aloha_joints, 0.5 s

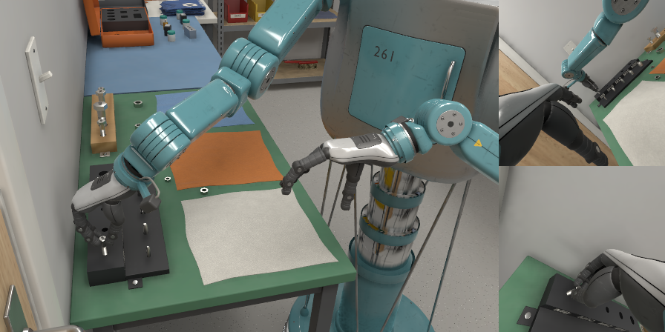R joints 59 0 -24 39 -18 -78 70, 654 -251 891, -2 -6 -100, 62 -79 3, 5, tips 15 36 124, 21 56 124, 4 56 125. L joints 23 27 -47 131 12 -61 24, 407 10 982, 32 -27 -91, -69 59 -42, 96, tips 15 12 123, 21 -106 124, 4 -106 125. Torso joints 364. Base. Camera 971 323 1430, -66 -54 -53, -65 76 4
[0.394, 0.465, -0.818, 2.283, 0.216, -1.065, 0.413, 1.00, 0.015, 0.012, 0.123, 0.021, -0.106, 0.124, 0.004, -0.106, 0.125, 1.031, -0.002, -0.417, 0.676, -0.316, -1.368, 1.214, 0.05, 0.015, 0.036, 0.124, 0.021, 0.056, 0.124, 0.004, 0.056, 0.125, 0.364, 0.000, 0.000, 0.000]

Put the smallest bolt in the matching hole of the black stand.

[0.394, 0.465, -0.819, 2.283, 0.216, -1.065, 0.412, 1.00, 0.015, 0.012, 0.123, 0.021, -0.106, 0.124, 0.004, -0.106, 0.125, 1.037, -0.010, -0.419, 0.632, -0.321, -1.336, 1.230, 0.00, 0.015, 0.047, 0.120, 0.020, 0.051, 0.123, 0.005, 0.048, 0.122, 0.364, 0.000, 0.000, 0.000]
